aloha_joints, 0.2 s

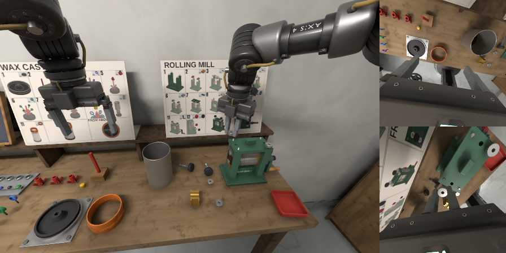R joints 138 15 -132 89 -64 46 -157, 554 -201 215, 0 0 -100, -71 -70 0, 21. L joints 148 21 -126 97 -76 51 154, 486 227 293, 0 0 -100, 0 -100 0, 110. Torso joints 598. Base. Camera 139 -9 497, 85 -8 -52, -10 -100 0
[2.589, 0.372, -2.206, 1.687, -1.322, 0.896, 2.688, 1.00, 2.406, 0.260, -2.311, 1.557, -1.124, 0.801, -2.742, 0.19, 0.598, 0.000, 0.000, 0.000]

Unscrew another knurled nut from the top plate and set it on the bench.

[2.589, 0.371, -2.207, 1.686, -1.322, 0.896, 2.687, 1.00, 2.335, 0.257, -2.176, 1.607, -1.180, 0.718, -2.252, 0.11, 0.598, 0.000, 0.000, -0.001]
